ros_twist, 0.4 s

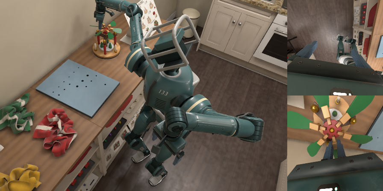R -18 -777 216, 8 -5 -100, 65 76 1, 13. L 333 303 449, 0 0 -100, 0 -100 0, 110. Base. Camera 674 512 1232, -43 -46 -78, -79 61 8

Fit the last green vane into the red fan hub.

right_twist: {linear: {x: 0.011, y: -0.008, z: -0.013}, angular: {x: 0.20, y: 0.30, z: 0.02}}
right_gripper: {position: 0.000}
left_twist: {linear: {x: 0.000, y: 0.000, z: 0.000}, angular: {x: 0.00, y: 0.00, z: 0.00}}
left_gripper: {position: 0.110}
cmd_vel: {linear: {x: 0.000, y: 0.000}, angular: {z: 0.000}}
